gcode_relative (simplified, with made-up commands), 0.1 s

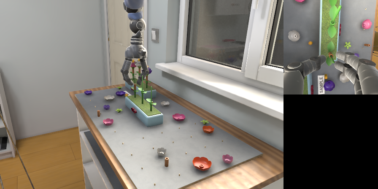R 730 8 147, -12 -9 -99, -99 8 11, 23, tips 0 -24 177, 15 23 178, -15 22 178. Base. Camera 262 -943 469, 44 83 -35, 88 -47 0

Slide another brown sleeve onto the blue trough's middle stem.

G91 G1 X-1.1 Y0.0 Z21.4
